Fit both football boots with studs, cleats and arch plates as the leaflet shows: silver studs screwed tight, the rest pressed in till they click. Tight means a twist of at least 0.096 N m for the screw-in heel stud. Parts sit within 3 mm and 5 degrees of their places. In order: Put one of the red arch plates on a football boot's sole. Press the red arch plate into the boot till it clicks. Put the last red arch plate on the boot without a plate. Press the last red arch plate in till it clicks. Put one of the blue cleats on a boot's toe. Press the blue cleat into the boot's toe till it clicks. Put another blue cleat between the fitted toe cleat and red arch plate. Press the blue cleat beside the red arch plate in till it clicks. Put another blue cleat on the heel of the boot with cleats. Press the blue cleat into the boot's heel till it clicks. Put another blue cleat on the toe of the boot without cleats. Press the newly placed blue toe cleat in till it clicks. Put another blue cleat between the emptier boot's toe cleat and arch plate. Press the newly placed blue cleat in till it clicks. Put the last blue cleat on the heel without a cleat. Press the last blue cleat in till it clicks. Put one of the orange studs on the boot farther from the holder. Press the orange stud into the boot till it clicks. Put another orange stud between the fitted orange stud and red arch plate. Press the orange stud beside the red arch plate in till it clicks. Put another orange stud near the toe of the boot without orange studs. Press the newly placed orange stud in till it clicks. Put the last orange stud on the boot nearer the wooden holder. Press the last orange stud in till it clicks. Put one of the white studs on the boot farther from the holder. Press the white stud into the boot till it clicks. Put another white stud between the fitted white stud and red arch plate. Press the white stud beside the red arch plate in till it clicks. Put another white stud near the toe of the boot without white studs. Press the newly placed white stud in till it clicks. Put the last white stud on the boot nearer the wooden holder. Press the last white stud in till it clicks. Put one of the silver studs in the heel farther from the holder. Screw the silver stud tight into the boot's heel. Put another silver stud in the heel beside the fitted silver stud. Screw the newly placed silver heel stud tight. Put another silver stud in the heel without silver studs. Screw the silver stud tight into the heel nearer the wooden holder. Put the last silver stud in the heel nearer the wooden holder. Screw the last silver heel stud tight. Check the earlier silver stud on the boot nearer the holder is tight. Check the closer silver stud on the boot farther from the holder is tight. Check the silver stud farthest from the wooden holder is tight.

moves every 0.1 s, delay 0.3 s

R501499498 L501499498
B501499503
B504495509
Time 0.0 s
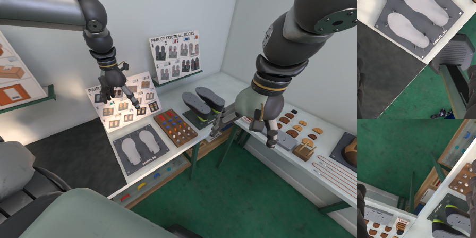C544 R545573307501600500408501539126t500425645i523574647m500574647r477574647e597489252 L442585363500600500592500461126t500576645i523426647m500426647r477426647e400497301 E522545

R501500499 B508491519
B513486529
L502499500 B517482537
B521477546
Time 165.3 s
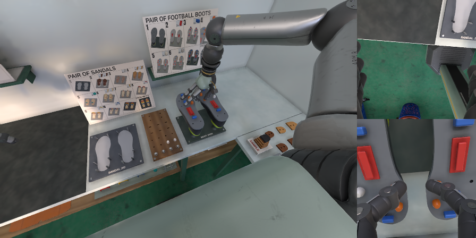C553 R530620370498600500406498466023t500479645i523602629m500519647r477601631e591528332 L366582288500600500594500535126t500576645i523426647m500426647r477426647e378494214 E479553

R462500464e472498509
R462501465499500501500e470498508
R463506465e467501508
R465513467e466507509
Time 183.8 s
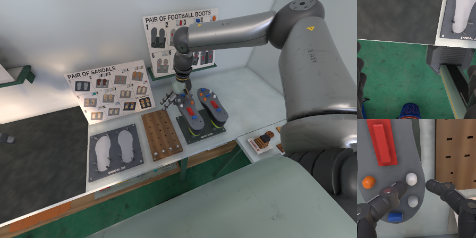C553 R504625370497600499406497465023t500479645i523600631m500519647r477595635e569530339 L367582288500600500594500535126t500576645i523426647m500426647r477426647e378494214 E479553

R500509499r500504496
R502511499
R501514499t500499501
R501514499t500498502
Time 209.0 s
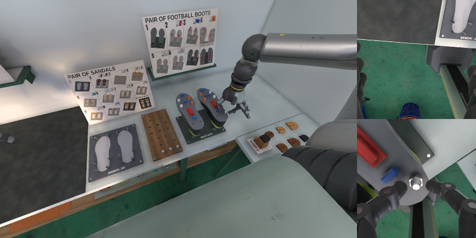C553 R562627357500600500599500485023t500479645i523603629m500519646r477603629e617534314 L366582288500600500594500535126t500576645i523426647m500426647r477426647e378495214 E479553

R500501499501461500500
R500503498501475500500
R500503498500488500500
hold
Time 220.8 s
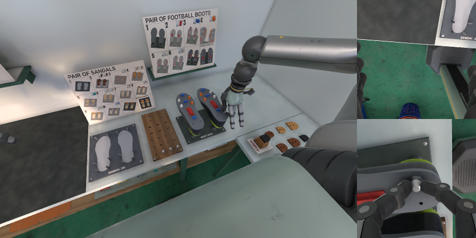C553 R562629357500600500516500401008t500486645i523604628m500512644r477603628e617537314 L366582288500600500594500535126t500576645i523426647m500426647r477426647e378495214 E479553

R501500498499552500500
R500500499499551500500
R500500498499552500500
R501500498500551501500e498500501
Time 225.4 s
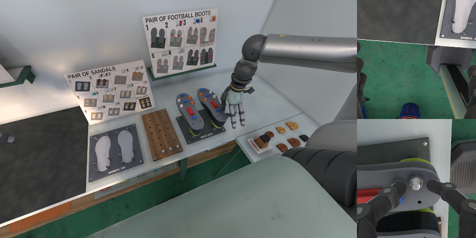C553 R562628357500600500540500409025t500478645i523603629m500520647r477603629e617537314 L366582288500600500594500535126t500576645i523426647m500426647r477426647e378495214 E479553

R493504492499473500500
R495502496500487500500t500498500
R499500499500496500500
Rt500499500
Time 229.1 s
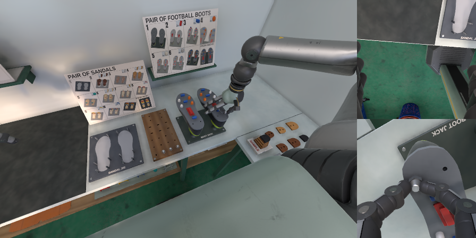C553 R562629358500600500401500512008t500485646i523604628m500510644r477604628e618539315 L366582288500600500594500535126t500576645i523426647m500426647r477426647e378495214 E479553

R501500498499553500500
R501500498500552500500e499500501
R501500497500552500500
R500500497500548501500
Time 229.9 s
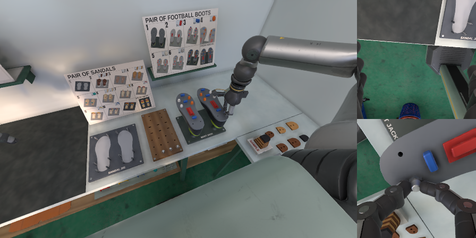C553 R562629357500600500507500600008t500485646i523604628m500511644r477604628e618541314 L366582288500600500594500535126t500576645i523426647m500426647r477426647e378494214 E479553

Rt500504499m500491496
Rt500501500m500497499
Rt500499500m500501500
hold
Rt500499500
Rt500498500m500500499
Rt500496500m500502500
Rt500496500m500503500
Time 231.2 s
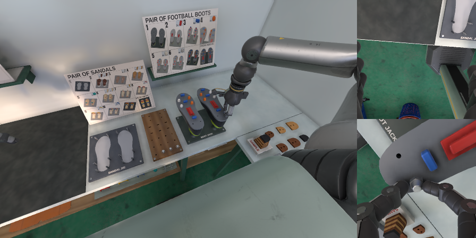C553 R562629357500600500511500599017t500480646i523604628m500515644r477604628e618541314 L366582288500600500594500535126t500576645i523426647m500426647r477426647e378494214 E479553

R487482493500481500500t500500499e494486504
R477480488500481500500m500500501e488481508
R469485483500482500500m500500501e482480512
R463492481500482500500
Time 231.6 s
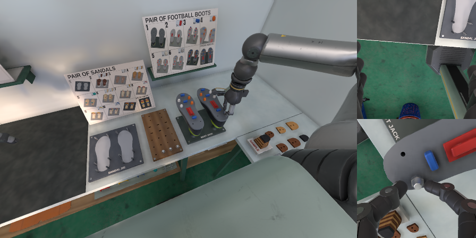C553 R561626357500600500499500600021t500479645i523603628m500518646r477603629e618540314 L366582288500600500594500535126t500576645i523426647m500426647r477426647e378494214 E479553

R460497480500481500500
R460499479500481500500
R460500479500481500500
R460500479500481500500
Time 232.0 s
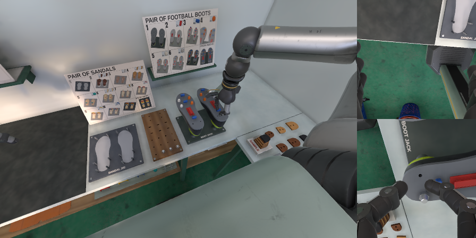C553 R548620351500600500470500595021t500480645i523603629m500518647r477603629e612532319 L366582288500600500594500535126t500576645i523426647m500426647r477426647e378494214 E479553

R460499479500482501500e465488517
R461499479499482501500e464488515
R460499480500481501500e461492515
R459499479500481501500e459494514
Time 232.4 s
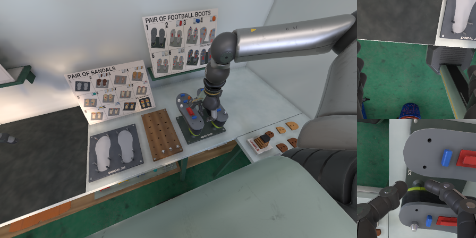C553 R533620343501600501446500584021t500480645i523603629m500518647r477603629e598528328 L366582288500600500594500535126t500576645i523426647m500426647r477426647e378494214 E479553

R461500479500481500500e458494512
R462501479500481500500e457494509
R461503479500481501500e455497507
R463508481499482501500e456501506
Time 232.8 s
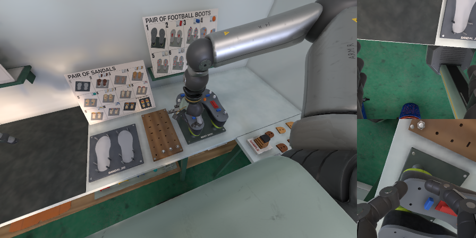C553 R512620334500600501422500563021t500480645i523603629m500518647r477603629e581523334 L366582288500600500594500535126t500576645i523426647m500426647r477426647e378495214 E479553

R465516482499482501500
R468523484500481501500
R476531487500481501500
R484537491501482500500
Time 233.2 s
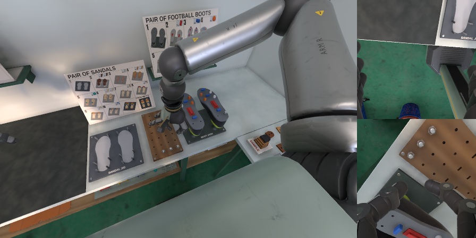C553 R495622325500600500408500538021t500480645i523603629m500518647r477603629e562521338 L367582288500600500594500535126t500576645i523426647m500426647r477426647e378494214 E479553

R492540494501482501500
R497539497500481501500
R500535499500481501500
R501527500501482501500
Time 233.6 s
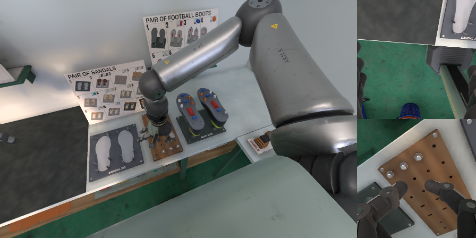C553 R484636320501600500400501510021t500480645i523603629m500518647r477603629e545529340 L367582288500600500594500535126t500576645i523426647m500426647r477426647e378494214 E479553

R502520499501481500500
R501513499500483500500
R501506500500490501500
hold
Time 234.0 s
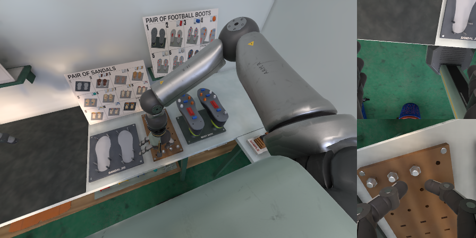C553 R482651319500600500402500481021t500480645i523603629m500518647r477603629e540539341 L367582288500600500594500535126t500576645i523426647m500426647r477426647e378494214 E479553

R502500499
R501500499500500500500
R501500499
R501505500
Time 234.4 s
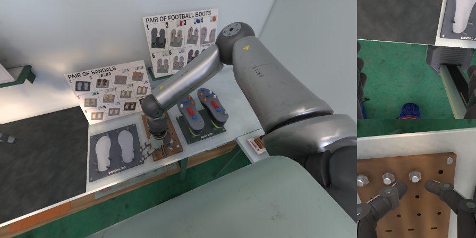C553 R482655319500600500406500465021t500480645i523603629m500518647r477603629e539541341 L367582288500600500594500535126t500576645i523426647m500426647r477426647e378495214 E479553

R502510500
R502511499
R502509500
R501505500
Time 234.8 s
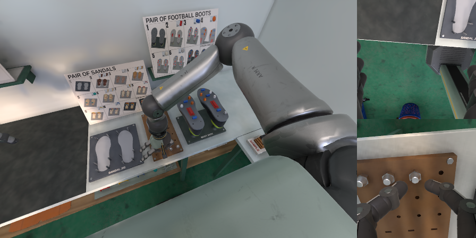C553 R482656319500600500406500465021t500480645i523603629m500518647r477603629e539542341 L367582288500600500594500535126t500576645i523426647m500426647r477426647e378495214 E479553

hold
hold
hold
hold
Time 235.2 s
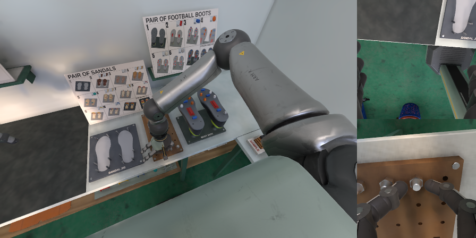C553 R483661319500600500406500465021t500480645i523603629m500518647r477603629e538545341 L367582288500600500594500535126t500576645i523426647m500426647r477426647e378494214 E479553

hold
R502499500
hold
R502500499
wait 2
Rt500501500m500498500
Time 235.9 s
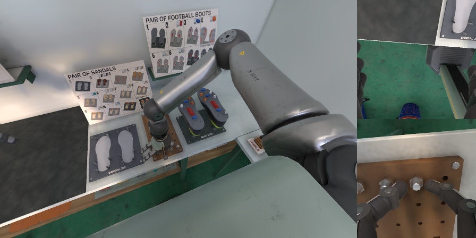C553 R483660319500600500406500465021t500480645i523603629m500518647r477603629e539545342 L367582288500600500594500535126t500576645i523426647m500426647r477426647e378494214 E479553

Rt500504500m500495500
Rm500495500
Rt500504500m500495500
Rt500504500
Rt500501500
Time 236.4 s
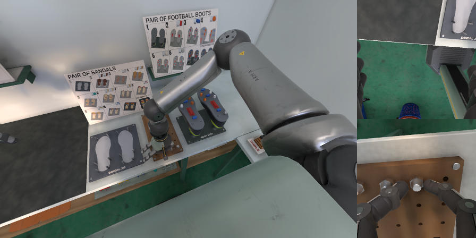C553 R483661319500600500406500465018t500480645i523603629m500516647r477603629e539545342 L367582288500600500594500535126t500576645i523426647m500426647r477426647e378494214 E479553

Rt500506498i500498502m500489496r500498502
Rt500511495i500495505m500481491r500494505
R501498500500499500500t500513494i500494505m500479489
R502490500500496500500i500493505m500481491r500494505
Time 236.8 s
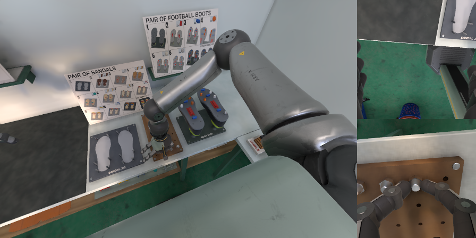C553 R483661319500600500406500465011t500484645i523603629m500513647r477603629e539545342 L367582288500600500594500535126t500576645i523426647m500426647r477426647e378494214 E479553

R502479500500493500500t500511496i500494505m500483492r500494505
R502467499500491500500t500511496i500493505r500494505
R502456499500491500500t500507498i500493504m500489496r500493505e508467496
R504449501500491500500t500506498i500493504m500491497e513461494
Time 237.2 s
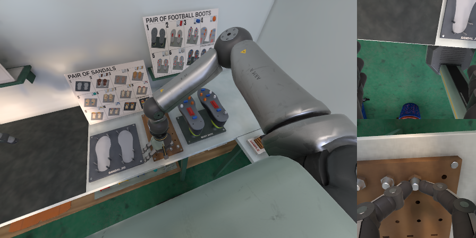C553 R483658319500600500408500461006t500486644i523596635m500509646r477596634e539544341 L367582288500600500594500535126t500576645i523426647m500426647r477426647e378495214 E479553

R508448503500491500500t500507498i500493504m500489496e519462493
R518452508500491500500t500508497i500493504m500488495r500497502
R528459513500491499500i500493504r500496502
R537469518500491500500i500494503m500487495
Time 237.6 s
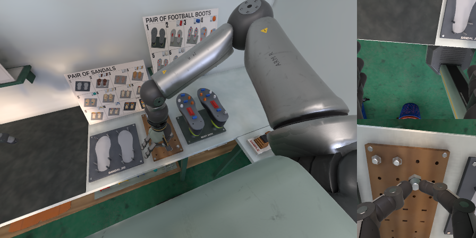C553 R484638320500600500414500448007t500486644i523588640m500510646r477589640e543530340 L367582288500600500594500535126t500576645i523426647m500426647r477426647e378494214 E479553

R544480521500491500500m500489495
R548489523500491500500t500507498i500497501m500490496r500497502e550495490
R549496524500491499500t500506498i500498501r500496502e548499489
R549499524500491499500m500491497e546504488
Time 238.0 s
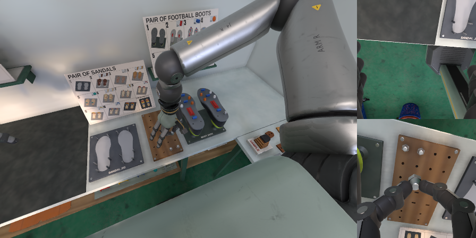C553 R497622326499600500422500437006t500486644i523580644m500510646r477585642e560518337 L367582288500600500594500535126t500576645i523426647m500426647r477426647e378494214 E479553

R550500524501491499500m500492497r500499500e546507486
R549499524501491500500t500505498i500501499m500493497r500499500e544509484
R549499523501491500500t500504498i500503498m500494497e542510482
R549500523501491499500i500505498r500502499e536510482
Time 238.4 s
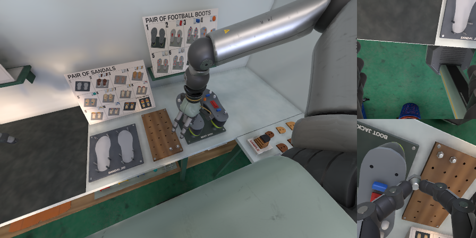C553 R518620337500600499432499427007t500486645i523578645m500510647r477581644e583518331 L366582288500600500594500535126t500576645i523426647m500426647r477426647e378495214 E479553

R548501523500491499500t500503499i500506497m500495498r500504498e531511483
R542503520500491499500t500505498m500493497
R535505517501491499500t500506498i500500499m500491496r500501500
R523508511501491499500t500507498i500497501m500490496r500497501
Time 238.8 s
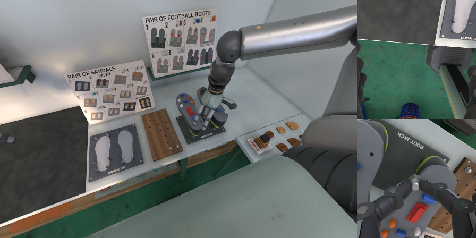C553 R539620347499600500442499418007t500485644i523582643m500510646r477581644e602522323 L366582288500600500594500535126t500576645i523426647m500426647r477426647e378494214 E479553

R513510505501491499500i500496502
R505507502t500506498i500497502m500492497
Rt500503499i500500501m500495499r500501500
Rt500502499i500505498m500496499r500505498
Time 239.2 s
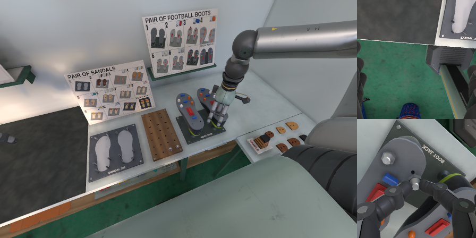C553 R552624353500600499454499411007t500486645i523582643m500510646r477582643e611527318 L366582288500600500594500535126t500576645i523426647m500426647r477426647e378495214 E479553

Ri500507496r500507497
Ri500507496m500495498r500506496
Rr500505497
R500499498
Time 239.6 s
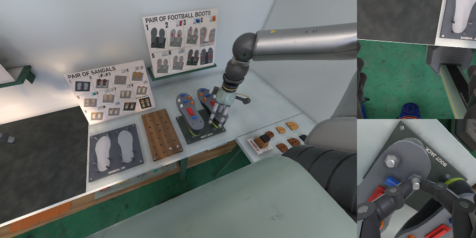C553 R553625354500600500457500410008t500486645i523583643m500511647r477584643e611528318 L366582288500600500594500535126t500576645i523426647m500426647r477426647e378495214 E479553

Ri500502498r500503498
hold
R500499499
hold
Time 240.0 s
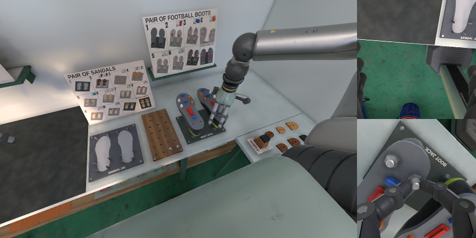C553 R552625353500600500457500410008t500485645i523589640m500511647r477590639e611528318 L366582288500600500594500535126t500576645i523426647m500426647r477426647e378495214 E479553

hold
R499501499
R499503499
R500504499
R500505499
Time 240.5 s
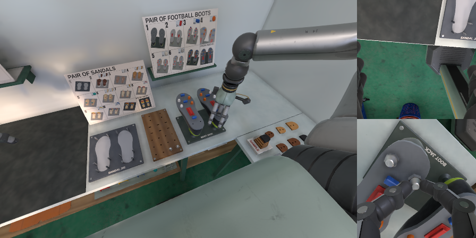C553 R552625353500600500457500410008t500485645i523590638m500511647r477591638e611528318 L366582288500600500594500535126t500576645i523426647m500426647r477426647e378495214 E479553

R500505499e501506502
R500504499e502509502
hold
hold
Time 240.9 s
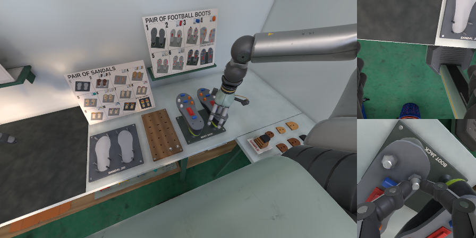C553 R552627353500600500457500410008t500485645i523590638m500511647r477591638e611529318 L366582288500600500594500535126t500576645i523426647m500426647r477426647e378495214 E479553

R500501499
Rt500505498i500500501m500495498r500499501
Rt500501500i500506496m500491495r500507495
Rt500501501i500511492m500486494r500513490
Ri500512490m500486494
hold
